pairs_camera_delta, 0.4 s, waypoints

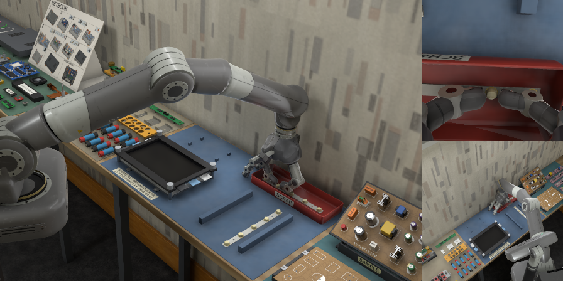R 200 133 1554, -4 86 51, -68 -40 62, 13, tips 0 -20 158, 30 106 170, 0 16 160, -30 109 169. Base. Camera 899, 3 -86 -50

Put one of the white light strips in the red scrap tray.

position x=+0 y=-2 z=-1 rotation rx=-0.3 ry=+0.1 rz=-0.3 grip=+3 thumb thumb_x=+0 thumb_y=-1 thumb_z=+0 index index_x=+0 index_y=-1 index_z=+0 middle middle_x=+0 middle_y=+2 middle_z=+0 ring ring_x=+0 ring_y=-1 ring_z=+1 | base forward=+0 left=+0 turn_left=+0.0
